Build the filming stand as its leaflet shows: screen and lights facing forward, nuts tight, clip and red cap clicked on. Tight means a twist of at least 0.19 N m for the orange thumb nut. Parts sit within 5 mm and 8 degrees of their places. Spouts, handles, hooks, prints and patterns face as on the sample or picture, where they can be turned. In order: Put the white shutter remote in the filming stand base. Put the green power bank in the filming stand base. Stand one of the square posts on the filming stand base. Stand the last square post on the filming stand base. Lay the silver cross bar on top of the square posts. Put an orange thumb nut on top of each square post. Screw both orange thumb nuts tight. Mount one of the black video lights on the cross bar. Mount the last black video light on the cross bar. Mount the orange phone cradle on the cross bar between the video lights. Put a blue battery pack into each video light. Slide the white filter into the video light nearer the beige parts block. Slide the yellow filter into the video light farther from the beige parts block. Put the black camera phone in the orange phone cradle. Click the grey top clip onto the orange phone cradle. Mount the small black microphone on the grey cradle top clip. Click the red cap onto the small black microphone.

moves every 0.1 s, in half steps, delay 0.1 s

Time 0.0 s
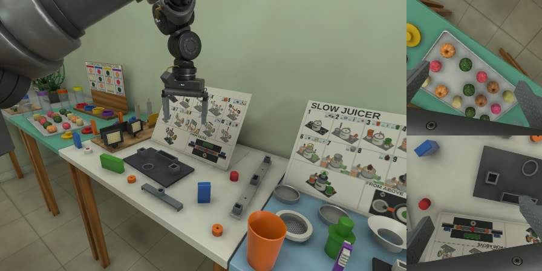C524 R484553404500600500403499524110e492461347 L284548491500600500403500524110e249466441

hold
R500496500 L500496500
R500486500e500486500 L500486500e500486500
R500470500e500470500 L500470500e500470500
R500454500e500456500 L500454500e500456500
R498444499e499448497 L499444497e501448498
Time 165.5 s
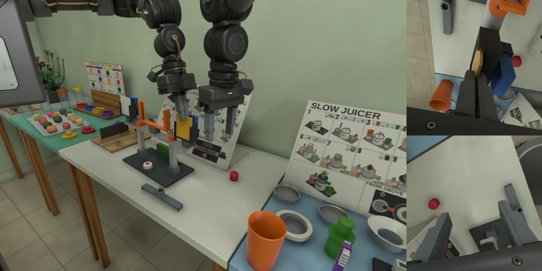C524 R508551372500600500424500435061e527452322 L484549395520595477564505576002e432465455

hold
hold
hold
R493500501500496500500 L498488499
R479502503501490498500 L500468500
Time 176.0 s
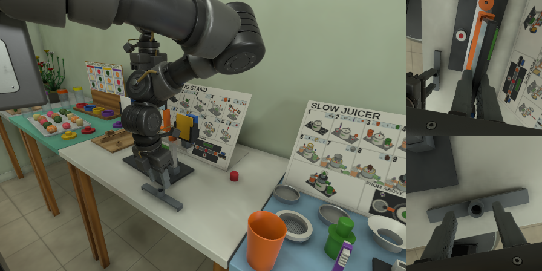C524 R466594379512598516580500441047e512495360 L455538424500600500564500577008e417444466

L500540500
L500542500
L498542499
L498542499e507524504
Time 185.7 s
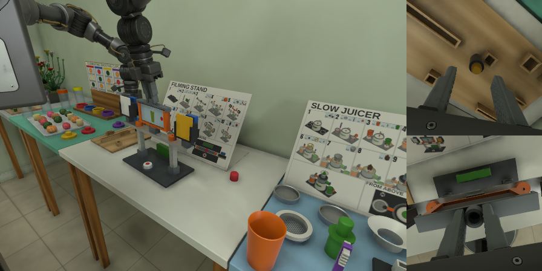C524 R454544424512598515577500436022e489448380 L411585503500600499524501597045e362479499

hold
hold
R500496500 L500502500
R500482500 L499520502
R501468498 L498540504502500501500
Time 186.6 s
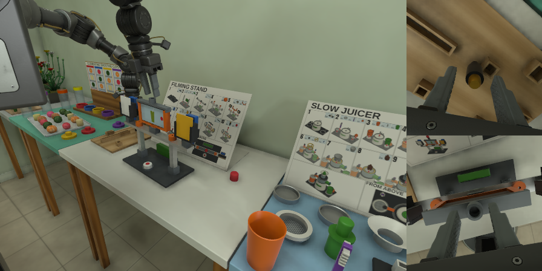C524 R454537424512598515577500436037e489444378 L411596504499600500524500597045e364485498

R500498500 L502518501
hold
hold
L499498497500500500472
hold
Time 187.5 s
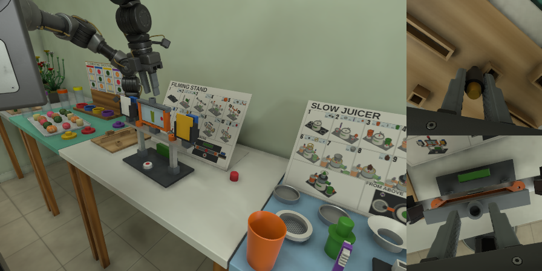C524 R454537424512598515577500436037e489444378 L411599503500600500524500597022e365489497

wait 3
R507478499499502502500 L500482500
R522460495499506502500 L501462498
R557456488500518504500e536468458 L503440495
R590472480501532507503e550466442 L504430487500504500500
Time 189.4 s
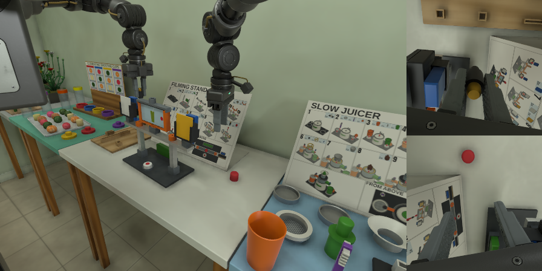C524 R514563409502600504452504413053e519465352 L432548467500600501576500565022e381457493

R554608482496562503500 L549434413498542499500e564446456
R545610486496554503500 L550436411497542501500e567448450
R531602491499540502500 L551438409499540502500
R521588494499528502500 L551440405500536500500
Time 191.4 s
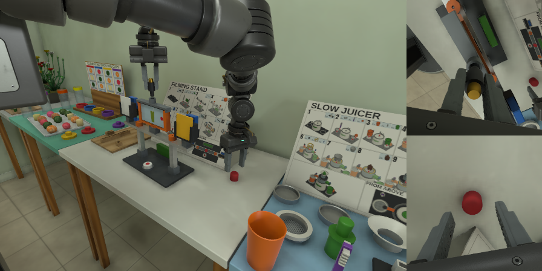C524 R526596405500600500416500446053e516494354 L455533424500600500599500517022e416440465

L498516499
L498518499
L498522499
L500520500
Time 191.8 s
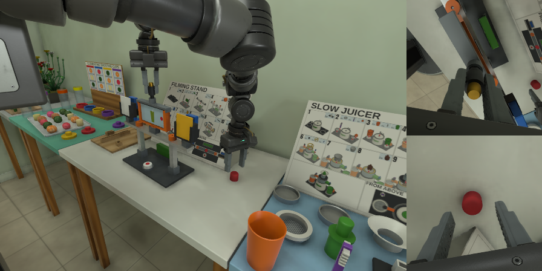C524 R526596405500600500416500446053e516494354 L454537423499600501599501517022e418443465

hold
hold
hold
hold
hold
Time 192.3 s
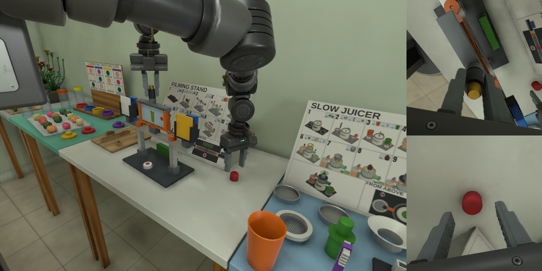C524 R526596405500600500416500446053e516494354 L454538423499600501599501517022e419445465

L500502500
hold
hold
L499502502500500500515
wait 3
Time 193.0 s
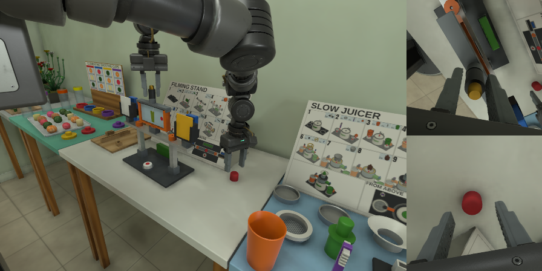C524 R526596405500600500416500446053e516494354 L454539424499600501599501517036e418445465

hold
hold
R502508501 L499492497
R504524502 L500476500
R503538504 L500460500
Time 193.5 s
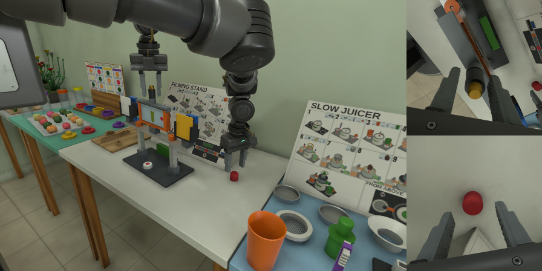C524 R527597405500600500416500446053e515494354 L454538423499600501599501517037e418445465

R502542501 L500448500
R498540499 L500450500
R498532499 L498460499
R500522500 L499474497
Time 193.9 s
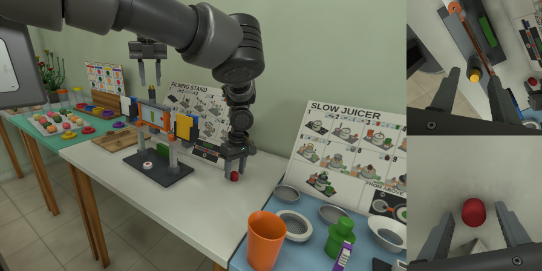C524 R527605406500600500416500446053e512500357 L454529424499600501599500517037e416439465

L500488500
hold
hold
R498500499500500500465
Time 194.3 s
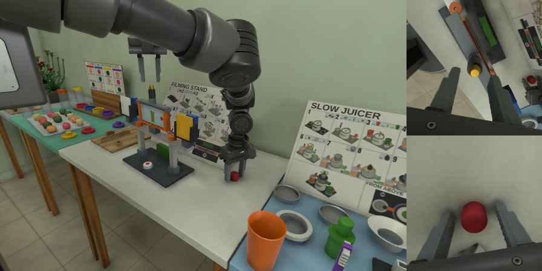C524 R527607406500600500416500446053e511502357 L454526424499600501599501516037e415437465

hold
hold
R500500500
hold
hold
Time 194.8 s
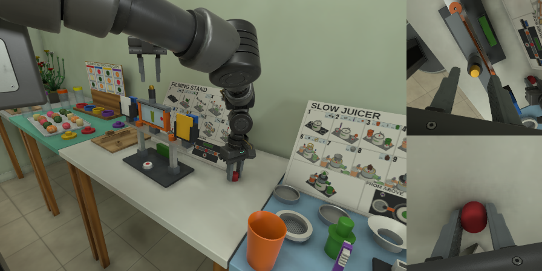C524 R527607406500600500416500446030e511502357 L454526424499600501599501517037e415437465

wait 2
R499480502 L495484506
R496456503 L485470517500500500503
R488426507500492500500e524440492 L464466542e446468529
R475406515500484500500 L442476563500500500514e423460538
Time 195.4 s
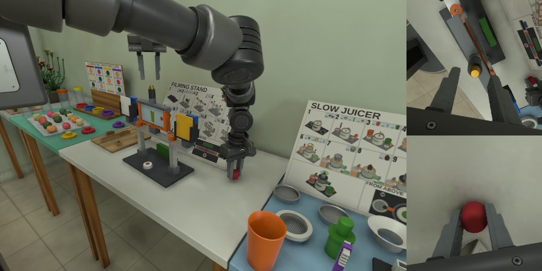C524 R527604406500600500416500446029e513499357 L454524425499600501599501517037e413435466

R460396523500476500500 L427490580e412470548
R451396527500474500500 L423504585498500499509e407490557
R444400528499470502500 L424514587
R439406528499466502500 L427520587
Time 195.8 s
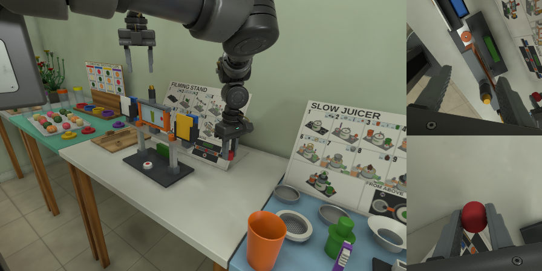C524 R520585409500600501424501435029e516485356 L441521439500600501599500517060e397430475

R435410528499462502500 L429526586
R433410527500462500500 L429532581
R430410526500460500500 L430538579e418534540
R430414524500460500500 L434544575
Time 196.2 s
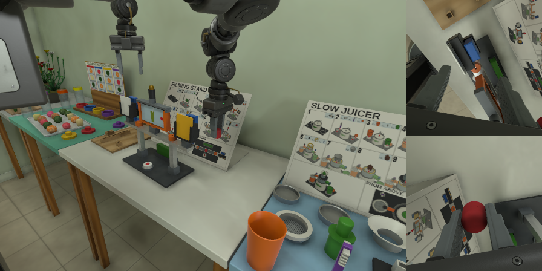C524 R508567415500600501442500419029e514472359 L428526455500600500599500517060e379435486

R428416525499460502500 L447546563
R427418522499460502500e467434526 L459548547
R423418520500460500500e457420528 L475540528
R425418517500460500500e452414525 L489532513502500501500
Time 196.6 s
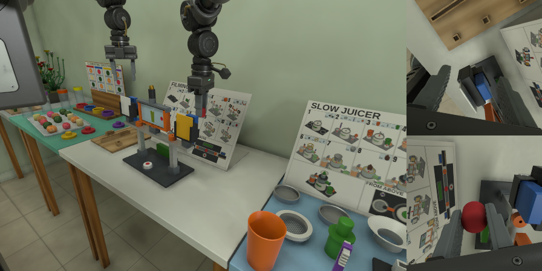C524 R494550420499600500465500406029e509460364 L417535468500600500599500517060e366443492

R422418513500462500500e452422521 L496518503
R419418511499462502500e453432519
R415420510499464502500
R413420509500466500500
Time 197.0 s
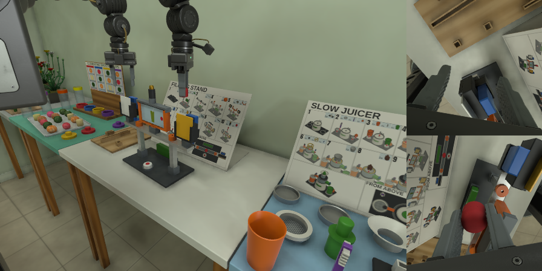C524 R479535423500600500491500400029e500444368 L415540470499600501599501517060e366446494

R413428504500472500500
R412438502500476500500
R425474499499482502500 L500498500
R444512497499488502500
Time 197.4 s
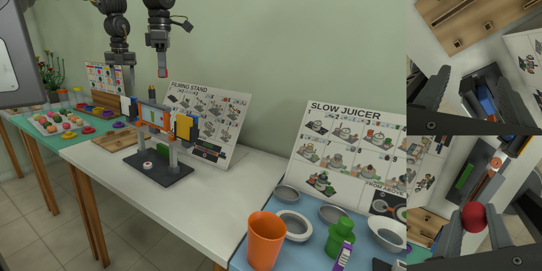C524 R462520424500600500511500401029e491434371 L415540470499600501599501517060e366446494

R470534498
R489534499
R500520500
hold
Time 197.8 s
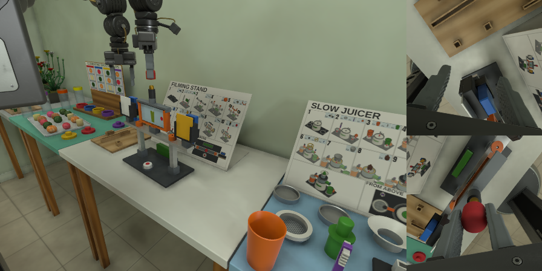C524 R454524424499600500516500401029e488436375 L415539470499600501599501517060e366445494

hold
R498500499
hold
R500504500
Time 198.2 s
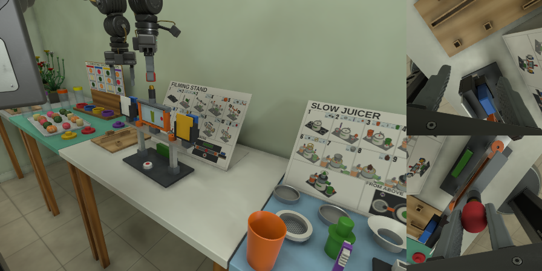C524 R454525424499600500516500401029e488437375 L415539470499600501599500517060e366445494

R503508499501498498500
R501514498
R500514500
R500514500
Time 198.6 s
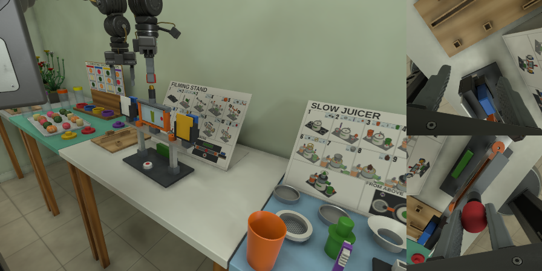C524 R455527424500600500517500401029e489438375 L415539470499600501599501517060e366446494

R500514500
R500516500
R500518500
R500516500
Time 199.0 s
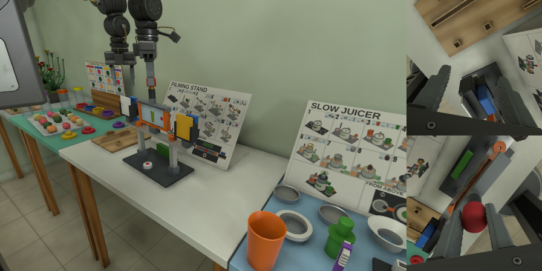C524 R454529424500600500517500401029e489440376 L415539470499600501599501517060e366445494

hold
hold
R501502498
hold
R501510498
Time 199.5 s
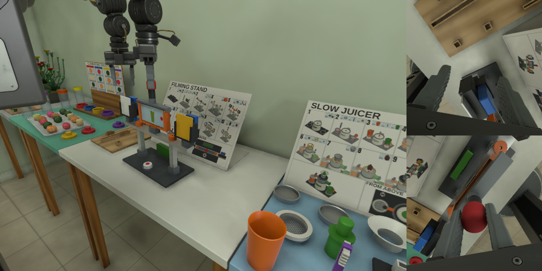C524 R454531424500600500517500401029e489441377 L415539470499600501599500517060e366445494

R500518500
R501526498
R503534499
hold
R504532502
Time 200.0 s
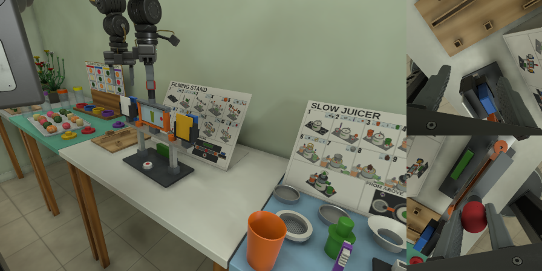C524 R454532423500600501517501401029e489442377 L415539469500600501599500517060e366445494

R504520502e499506502
R504508502e498498499
R503496499e497492496
R503486499
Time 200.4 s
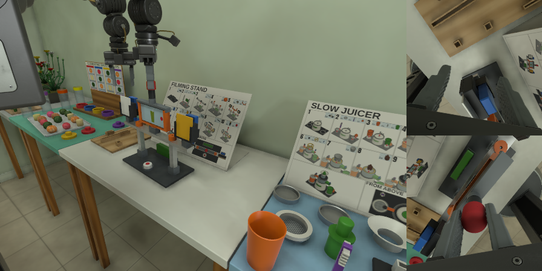C524 R454532424500600501517500401029e489441377 L415539469499600501599500517060e366446494

R500484500
hold
hold
hold
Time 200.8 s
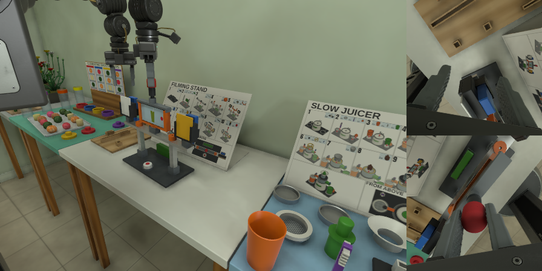C524 R454530424500600500517500401029e488440376 L415539470499600501599500517060e365446493

hold
hold
R501500498
R501500498
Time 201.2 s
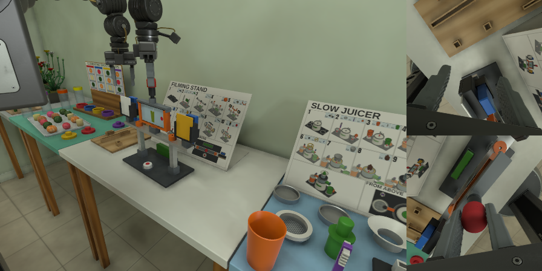C524 R454530424500600500517500401029e488439376 L415539470499600501599501517060e365446494

hold
hold
hold
R500504500
R501508498
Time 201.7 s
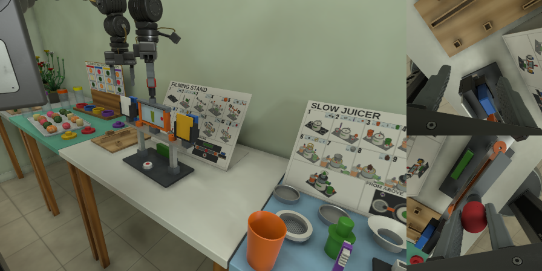C524 R454530424500600500517500401029e489440376 L415539470499600501599501517060e365446493

R501512498
R501512498
R500508500
hold
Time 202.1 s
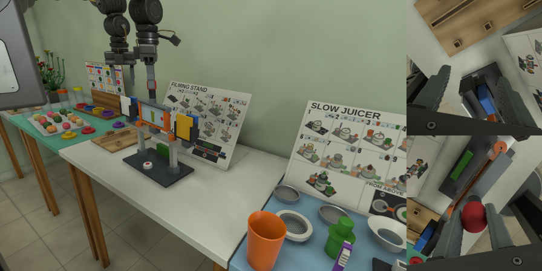C524 R455532424500600500517500401029e489441376 L415539470499600501599501517060e365446493

hold
R501502498500500500515
hold
R502502501
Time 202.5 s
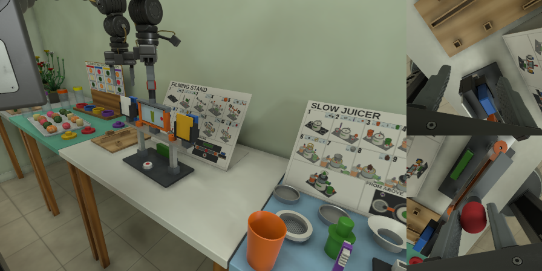C524 R454532423500600500517500401040e489441376 L415539470499600501599501517060e365446494

hold
R500490500
R498472499
R503450495
